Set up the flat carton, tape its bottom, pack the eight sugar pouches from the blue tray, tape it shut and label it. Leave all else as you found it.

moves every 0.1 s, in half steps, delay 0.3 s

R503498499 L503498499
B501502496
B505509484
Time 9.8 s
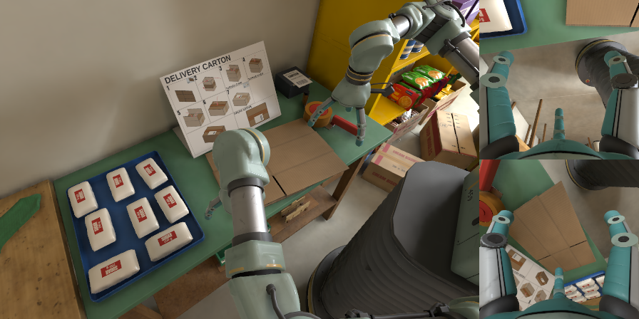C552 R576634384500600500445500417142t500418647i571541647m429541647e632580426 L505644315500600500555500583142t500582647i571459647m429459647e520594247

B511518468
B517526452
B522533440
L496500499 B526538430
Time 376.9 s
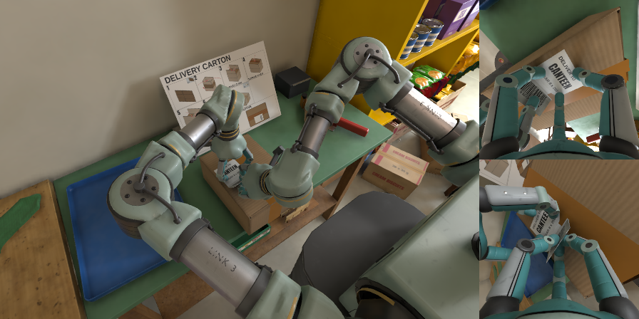C552 R506654348461575554544566440000t500492646i504503645m494503644e566578366 L496656360500600500441500581050t500533646i529484645m471484646e467593296

hold
Lm501498502
R502498501
Li499497502
Ri477486480m522487481
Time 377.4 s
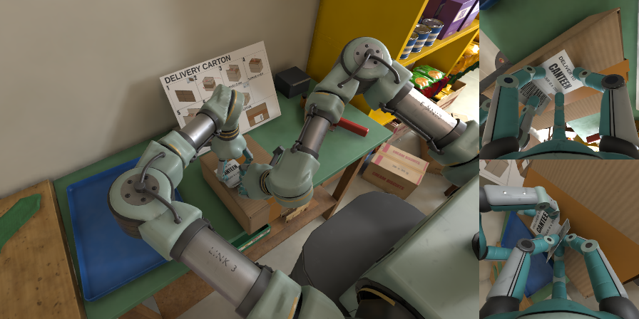C552 R506654348461575554544566440000t500492646i504503644m494503644e566578366 L496656360500600500441500581050t500533646i529484646m471484646e467593296

Rt500519487i478486480 Lm501497501
R502498501m521487481
Ri479486480
Rm520487481 Li498496502
Ri480486481m519487482 Lm501497500
Rt500515490i485488485m515489486
Rt500504497i497495496m503496496
Rt500497500i506500501m495500501
Rt500496500i507501501m493501501
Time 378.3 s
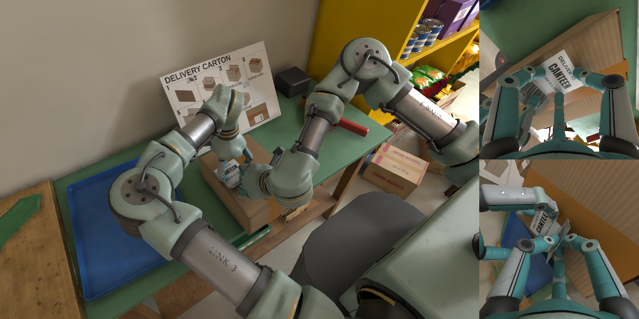C552 R506654348461575554544566440000t500492645i504503644m494503643e566578366 L495655360500600500441500581050t500533646i529484647m471484647e467593296

Rt500496500i508502501m493502501
Rt500496500i507502501
Rt500490501i515507503m489506502 Li499496502
Rt500490501i517508504m490506503
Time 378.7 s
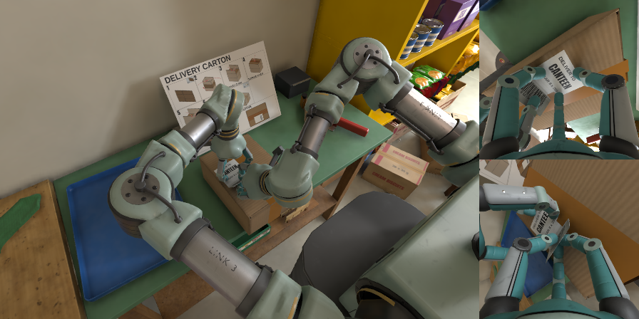C552 R505654348461575554544567440005t500488645i507504643m489505643e566578366 L495656360500600500441500581050t500533646i528484646m471483647e467593296

Ri518509504
Ri518507504m498502501 Li500496502
Ri518505504m501501500 L504520499500500500500
Ri517504504 Lm502499500
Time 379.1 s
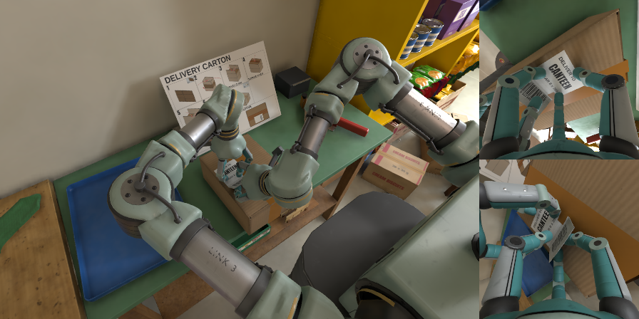C552 R505654347460575553544567440024t500478646i512509643m479510646e566578366 L495656360500600500441500581050t500533646i528484646m471483647e467593296

Ri506502502
Ri501502502 L503520497m501499501
Ri499502502 Li499496502
Ri498502501m501500500 Lm500499501
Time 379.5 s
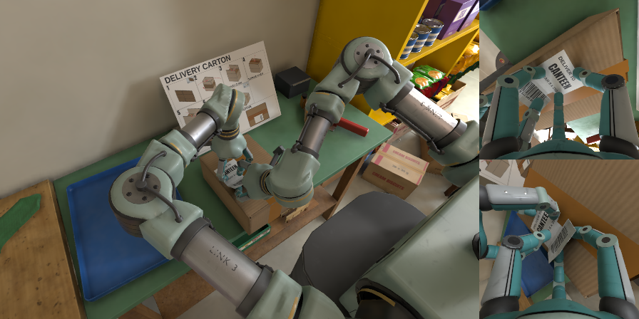C552 R506654348461575554544567440035t500477646i526512646m479512646e566578366 L496656360500600499441500581050t500533646i529484646m472483646e467593297

Ri497502501
Ri496502500 Lm500499501
Ri495502500
R505498493t500491500i505508500m492505500 Lm499500501
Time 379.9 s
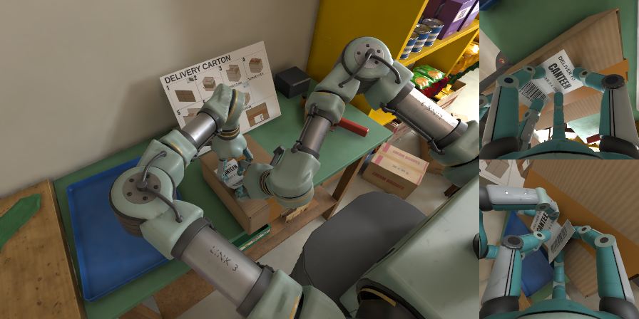C552 R506654348461575554544567440034t500477646i525512647m479512646e566578366 L496656360500600500441500581050t500533646i529484646m472483646e467593297

R515490482t500482500i515514499m485509500 Li499495502
R523478470t500483500i520516499m483510500
R531466460496500499500i519515499m485509500
R536450453493500495500i514512499 Li499495502
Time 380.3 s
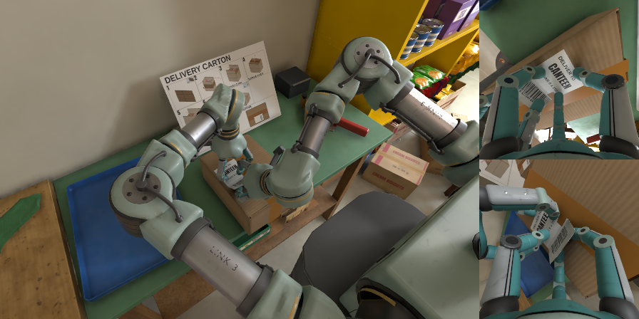C552 R506654348461575554544567440039t500471646i524513647m477513646e566578366 L496656360500600500441500581050t500533646i529484646m472483646e467593297

R539436450489500494500i504502500m498501500 Lm499500501
R544426454486498491500i496495500m502499500
R553422466483498490500i493493501
R566430494481494489500
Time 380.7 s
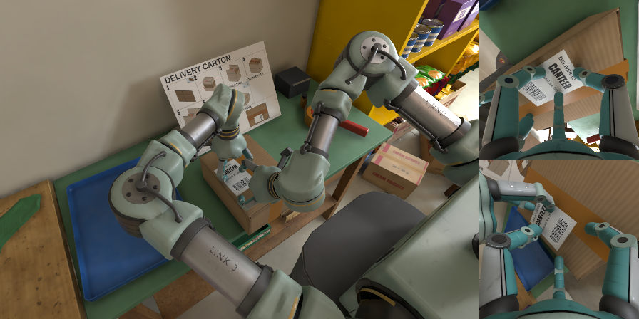C552 R510649342461576552545565439078t500457646i544529646m460523646e566574364 L495656360500600500441500581050t500533646i529484646m472483646e467593297

R583444534480492491500 Lm499500501
R598460569481488493500
R608468590482486496500i499499500 Li499494502
R612472595482484498500
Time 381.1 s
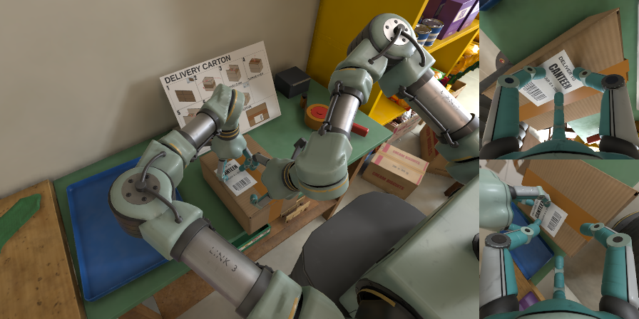C552 R518638337465582545549557434071t500457646i538522647m462522646e572567366 L495656360500600500441500581050t500533646i528484646m472483646e467593297

R614474598482484498500 Li499494502
R612474597480484495500 Lm498501501
R612474597480486495500
R606474591482486496500
